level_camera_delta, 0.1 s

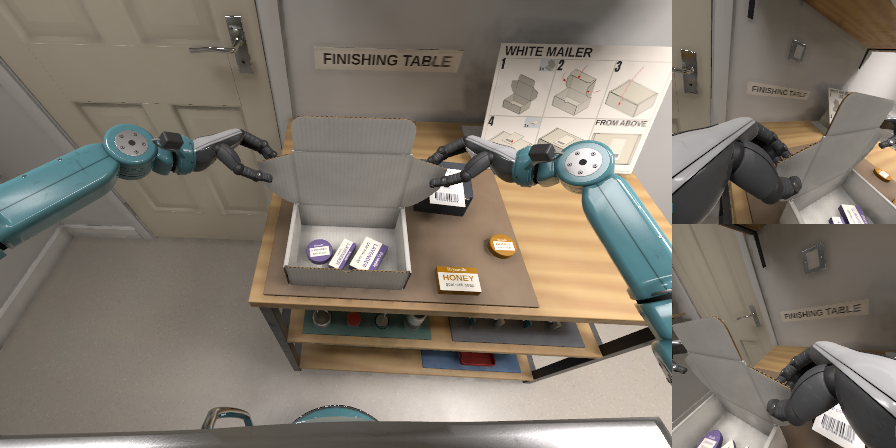R 184 418 414, -82 57 -10, -12 0 99, 19, tips 15 30 124, 21 64 125, 4 64 125. L -127 419 428, 81 56 -19, -22 0 -97, 22, tips 15 -28 124, 21 -65 125, 4 -65 125. Base. Camera 1408, 0 81 58, 100 0 0

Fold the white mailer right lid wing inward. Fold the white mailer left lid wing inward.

R500501500500500500492t500504499i500496500m500495500 L500500500500500500495t500499500i500503501m500504500 B500500500
